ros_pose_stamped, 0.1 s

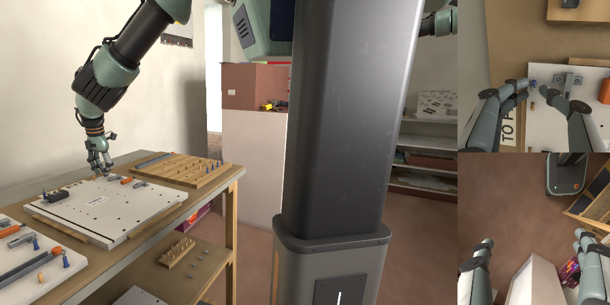R 351 -379 280, 0 0 -100, 0 100 0, 126, tips 0 -75 146, 12 74 147, -12 74 147. L 450 589 56, 13 1 -99, -60 -79 -9, 16, tips 0 17 145, 12 -16 147, -12 -15 147. Base. Camera -498 266 393, 94 -16 -29, -17 -99 0
right_pose: {position: {x: 0.3511, y: -0.3795, z: 0.2798}, orientation: {x: 0.000, y: -1.000, z: 0.000, w: 0.001}}
right_gripper: {position: 0.1261}
right_thumb: {thumb_x: 0.0000, thumb_y: -0.0749, thumb_z: 0.1456}
right_index: {index_x: 0.0115, index_y: 0.0736, index_z: 0.1467}
right_middle: {middle_x: -0.0115, middle_y: 0.0736, middle_z: 0.1467}
left_pose: {position: {x: 0.4504, y: 0.5889, z: 0.0560}, orientation: {x: -0.945, y: 0.321, z: -0.058, w: 0.026}}
left_gripper: {position: 0.0156}
left_thumb: {thumb_x: 0.0000, thumb_y: 0.0170, thumb_z: 0.1452}
left_index: {index_x: 0.0115, index_y: -0.0160, index_z: 0.1468}
left_middle: {middle_x: -0.0115, middle_y: -0.0154, middle_z: 0.1466}
base: {forward: 0.0000, left: 0.0000, turn_left: 0.000}

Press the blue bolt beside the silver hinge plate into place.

right_pose: {position: {x: 0.3512, y: -0.3794, z: 0.2798}, orientation: {x: 0.000, y: -1.000, z: -0.001, w: 0.001}}
left_pose: {position: {x: 0.4564, y: 0.5932, z: 0.0870}, orientation: {x: -0.947, y: 0.321, z: -0.020, w: 0.012}}
left_gripper: {position: 0.0158}
left_thumb: {thumb_x: 0.0000, thumb_y: 0.0166, thumb_z: 0.1452}
left_index: {index_x: 0.0115, index_y: -0.0162, index_z: 0.1469}
left_middle: {middle_x: -0.0115, middle_y: -0.0155, middle_z: 0.1464}
